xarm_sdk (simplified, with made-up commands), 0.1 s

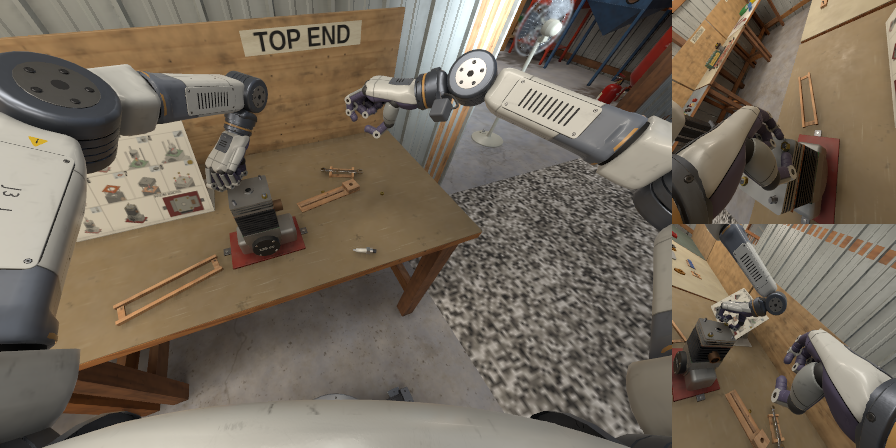R 633 -51 360, 21 45 -87, 37 78 50, 11, tips 18 29 107, 18 65 108, 6 44 74, -10 41 66, -21 39 59. L 599 263 218, 0 0 -100, 84 -53 0, 12, tips 17 -28 107, 17 -66 108, 6 -43 74, -10 -39 65, -21 -39 58. Base. Head 0 50. Camera 126 0 636, 64 0 -77, 0 -100 0
right.set_servo_cartesian([633.2, -51.2, 360.4, 150.2, 0.0, 154.6])
right.set_gripper_position(96)
right.move_thumb(17.5, 28.6, 106.5)
right.move_index(17.7, 65.3, 108.2)
right.move_middle(6.0, 43.7, 74.5)
right.move_ring(-9.6, 40.5, 65.6)
right.move_little(-21.4, 38.9, 59.2)
left.set_servo_cartesian([599.0, 263.3, 218.3, -179.9, -0.1, 57.7])
left.set_gripper_position(102)
left.move_thumb(16.9, -27.9, 106.7)
left.move_index(17.3, -65.8, 108.1)
left.move_middle(6.5, -43.2, 73.9)
left.move_ring(-9.6, -39.2, 64.8)
left.move_little(-21.2, -39.3, 58.0)
base.move(0.0, 0.0, 0.0)
head.move(0.0, 50.4)

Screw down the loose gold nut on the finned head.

right.set_servo_cartesian([633.5, -51.1, 360.3, 150.2, 0.0, 154.6])
right.set_gripper_position(95)
right.move_thumb(17.2, 28.5, 106.8)
right.move_index(17.7, 65.0, 108.2)
right.move_middle(6.0, 43.8, 74.7)
right.move_ring(-9.6, 40.6, 65.5)
right.move_little(-20.6, 39.5, 59.4)
left.set_servo_cartesian([599.1, 263.3, 218.2, -179.9, -0.1, 57.6])
left.set_gripper_position(101)
left.move_thumb(16.9, -28.0, 106.7)
left.move_index(17.2, -66.3, 107.7)
left.move_middle(6.5, -43.3, 74.1)
left.move_ring(-9.7, -40.1, 65.6)
left.move_little(-21.2, -39.3, 60.0)
base.move(0.0, 0.1, 0.0)
head.move(-0.1, 50.4)
